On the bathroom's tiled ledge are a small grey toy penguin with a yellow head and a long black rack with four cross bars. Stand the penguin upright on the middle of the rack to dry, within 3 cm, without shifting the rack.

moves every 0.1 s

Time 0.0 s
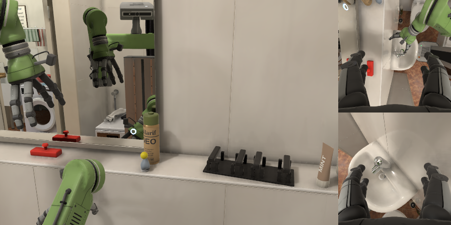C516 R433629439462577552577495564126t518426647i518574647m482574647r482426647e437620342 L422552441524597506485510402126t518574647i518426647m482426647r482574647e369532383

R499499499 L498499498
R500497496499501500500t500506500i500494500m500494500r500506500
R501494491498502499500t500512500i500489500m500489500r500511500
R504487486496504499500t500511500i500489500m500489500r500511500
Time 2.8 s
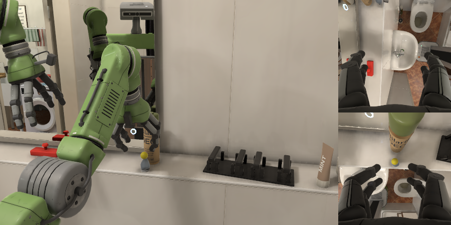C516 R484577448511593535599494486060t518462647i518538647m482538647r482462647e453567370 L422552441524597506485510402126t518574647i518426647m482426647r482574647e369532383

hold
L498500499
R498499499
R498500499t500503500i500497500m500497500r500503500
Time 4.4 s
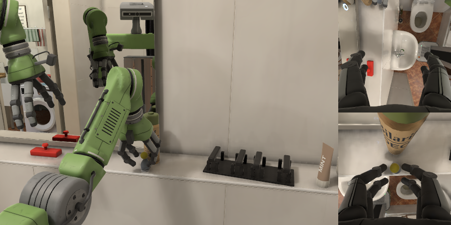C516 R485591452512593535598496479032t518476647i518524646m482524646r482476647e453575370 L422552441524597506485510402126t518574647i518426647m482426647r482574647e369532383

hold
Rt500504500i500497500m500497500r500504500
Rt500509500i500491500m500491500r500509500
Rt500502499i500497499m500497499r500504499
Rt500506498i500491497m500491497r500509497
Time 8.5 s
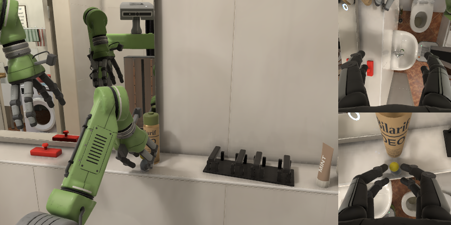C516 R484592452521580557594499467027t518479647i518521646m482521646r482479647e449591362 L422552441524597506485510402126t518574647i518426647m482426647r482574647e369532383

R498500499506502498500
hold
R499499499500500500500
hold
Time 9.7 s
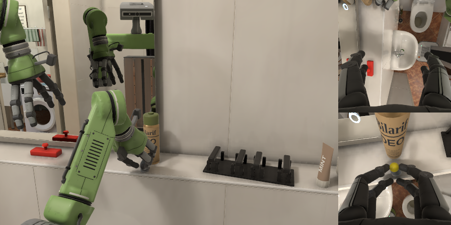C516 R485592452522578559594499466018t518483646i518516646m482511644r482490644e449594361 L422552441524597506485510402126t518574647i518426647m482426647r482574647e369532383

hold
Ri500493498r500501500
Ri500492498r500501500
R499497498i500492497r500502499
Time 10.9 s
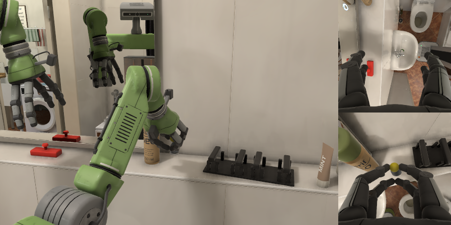C516 R509577452526578557591500459017t518484646i518516646m482508643r482493643e461580365 L422552441524597506485510402126t518574647i518426647m482426647r482574647e369532383

R549479498500507499500i500487495m500496498
R550484499501507499500
R550490499501507499500m500497499
R551495499501507499500
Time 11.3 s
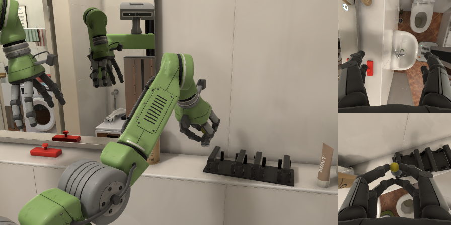C516 R529572452531578554587499451017t518484647i518516646m482507643r482493643e471567367 L422552441524597506485510402126t518574647i518426647m482426647r482574647e369532383

R550499500501506499500
R547502499501505499500t500508497i500489496m500499500r500502499
R538505498500504499500r500501499
R527506498500503499500
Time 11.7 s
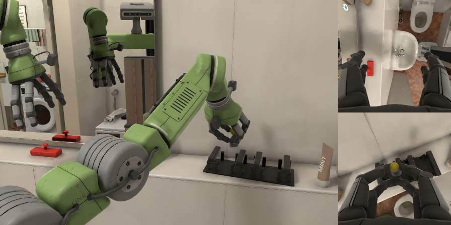C516 R551573452535578551583499445017t518484647i518516646m482507643r482493643e480555366 L422552441524597506485510402126t518574647i518426647m482426647r482574647e369532383

R515505498501502499500
R507503498
hold
R498500499500501499500
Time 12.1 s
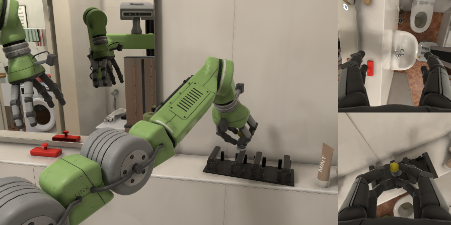C516 R554575452536578552582499443017t518484647i518516646m482507643r482493643e482552366 L422552441524597506485510402126t518574647i518426647m482426647r482574647e369532383

hold
hold
R499501498
R500503498
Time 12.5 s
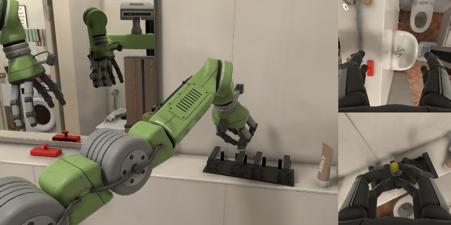C516 R555576452537578551582499443017t518484647i518516646m482507643r482493643e482552366 L422552441524597506485510402126t518574647i518426647m482426647r482574647e369532383

R500506498
R499506498
R498506498
R497504498
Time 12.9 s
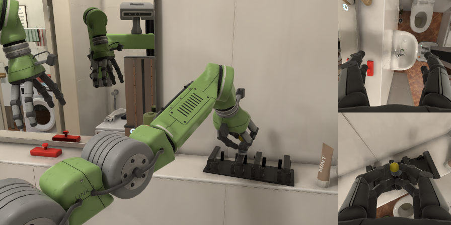C516 R555578452537578551582499443017t518484647i518516646m482507643r482493643e482554366 L422552441524597506485510402126t518574647i518426647m482426647r482574647e369532383

R497503498
hold
hold
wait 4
R496499497
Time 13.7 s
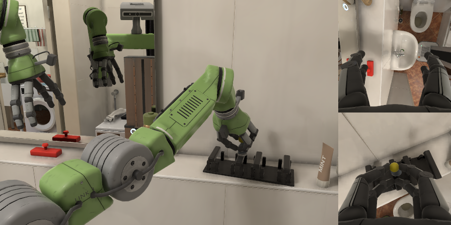C516 R555579452537578551582499443017t518484647i518516646m482507643r482493643e482555366 L422552441524597506485510402126t518574647i518426647m482426647r482574647e369532383

hold
R497499498
hold
Rt500506498i500491497
Rt500502499i500497499m500499500r500501500
Rt500499500i500501500m500501500r500499500
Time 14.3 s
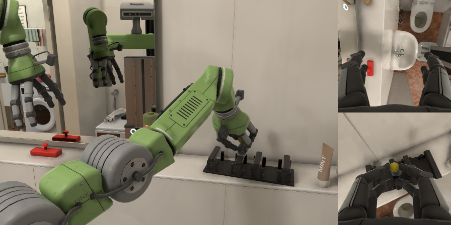C516 R555579452537578551582499443017t518483647i518516646m482507644r482493643e482556366 L422552441524597506485510402126t518574647i518426647m482426647r482574647e369532383

Rt500499500i500501500m500502500r500498500
Rt500498500i500502500m500503500r500498500
Rt500498500i500502500m500503500r500497500
Rt500495500i500505500m500508501r500492501
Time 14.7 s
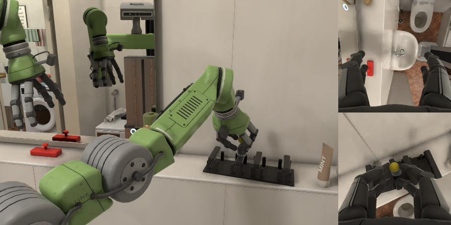C516 R555579452537578551582499443022t518481647i518519647m482510644r482491643e482556366 L422552441524597506485510402126t518574647i518426647m482426647r482574647e369532383

Rt500494500i500506500m500512502r500487502
Rm500512503r500488503
Rm500509502r500491502
Rr500495501
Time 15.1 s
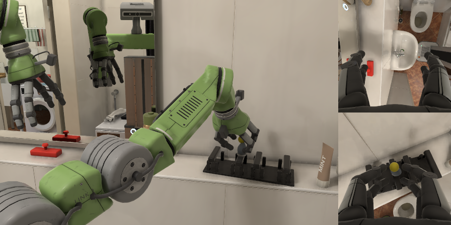C516 R555579452537578551582499443033t518475647i518524647m482522646r482478646e482556366 L422552441524597506485510402126t518574647i518426647m482426647r482574647e369532383

Ri500501500m500503500r500497501
R497498498
R496496496m500501500
R495493494
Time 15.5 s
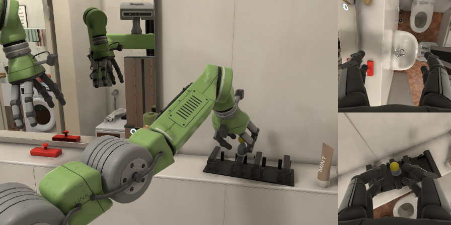C516 R555579452537577551582499443034t518475647i518525647m482525646r482475647e482556366 L422552441524597506485510402126t518574647i518426647m482426647r482574647e369532383

R492487490
R488480484t500498500i500503500m500503500r500497500
R483474477t500492500i500508500m500509500r500492500
R479470472t500487500i500513500m500513500r500487500
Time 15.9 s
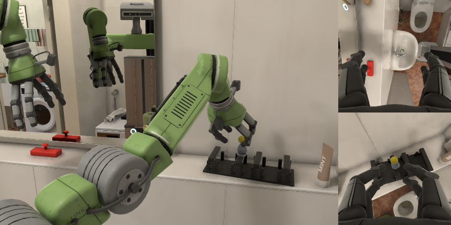C516 R550570445537577552582499443043t518470647i518529647m482529646r482471647e480559363 L422552441524597506485509402126t518574647i518426647m482426647r482574647e369532383

R477472471
R478478474t500494500
R483486481
R489491488i500501500
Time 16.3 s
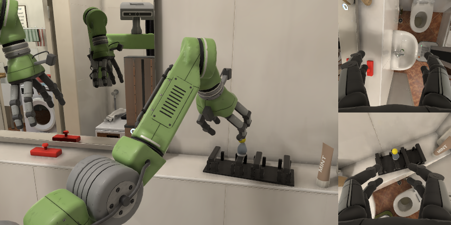C516 R542562436537577552582499443060t518462647i518538647m482538646r482463647e478563360 L422552441524597506485510402126t518574647i518426647m482426647r482574647e369532383

R495496494
hold
hold
hold
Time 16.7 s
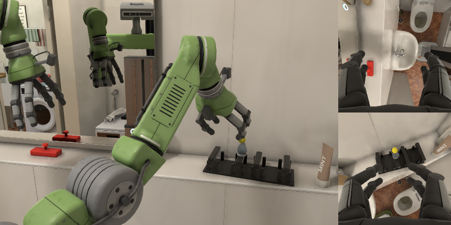C516 R542562435537578551582499443060t518462647i518538647m482538646r482462647e478562359 L422552441524597506485510402126t518574647i518426647m482426647r482574647e369532383

hold
R497498498
hold
hold
hold
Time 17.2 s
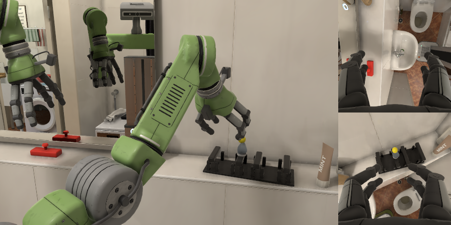C516 R542562435537577551582499443060t518462647i518538647m482538646r482462647e477562359 L422552441524597506485510402126t518574647i518426647m482426647r482574647e369532383

hold
hold
hold
hold
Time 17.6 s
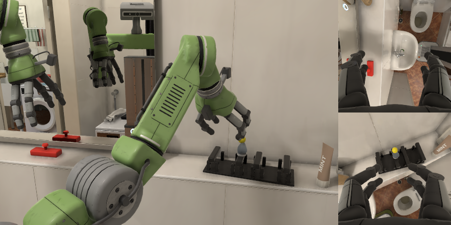C516 R542562435537578551582499443060t518462647i518538647m482538646r482462647e478562359 L422552441524597506485510402126t518574647i518426647m482426647r482574647e369532383

hold
hold
hold
hold
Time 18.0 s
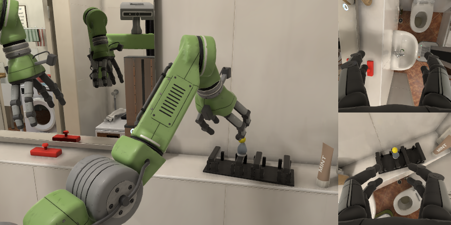C516 R542562435537578551582499443060t518462647i518538647m482538646r482462647e478562359 L422552441524597506485510402126t518574647i518426647m482426647r482574647e369532383

done
